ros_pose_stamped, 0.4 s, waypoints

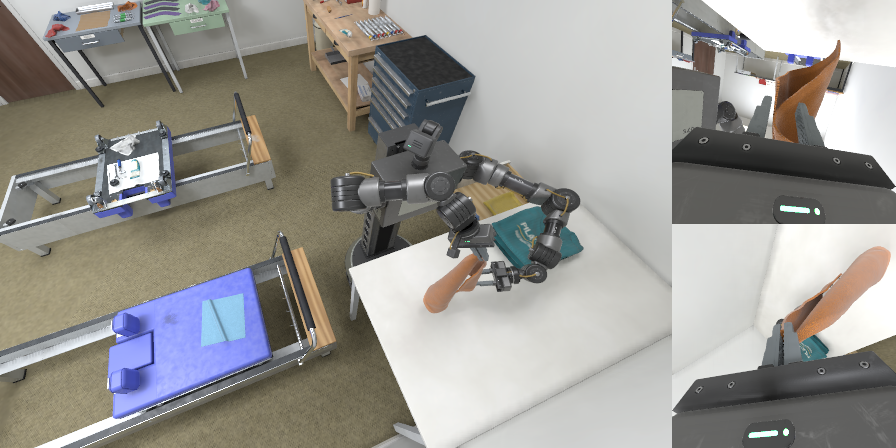R 512 -79 1323, 46 45 -77, -56 -53 -64, 3. L 498 54 993, -38 -86 -34, 91 -41 0, 34. Base. Camera 705 -607 2081, -51 18 -84, 36 93 -2
right_pose: {position: {x: 0.5123, y: -0.0794, z: 1.3232}, orientation: {x: -0.865, y: 0.369, z: -0.130, w: 0.315}}
right_gripper: {position: 0.0031}
left_pose: {position: {x: 0.4975, y: 0.0543, z: 0.9925}, orientation: {x: 0.687, y: 0.445, z: -0.482, w: 0.312}}
left_gripper: {position: 0.0341}
base: {forward: 0.0000, left: 0.0000, turn_left: 0.000}

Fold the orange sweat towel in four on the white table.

right_pose: {position: {x: 0.5122, y: -0.0795, z: 1.3233}, orientation: {x: -0.865, y: 0.368, z: -0.130, w: 0.315}}
right_gripper: {position: 0.0044}
left_pose: {position: {x: 0.4928, y: 0.0498, z: 0.9909}, orientation: {x: 0.687, y: 0.445, z: -0.482, w: 0.312}}
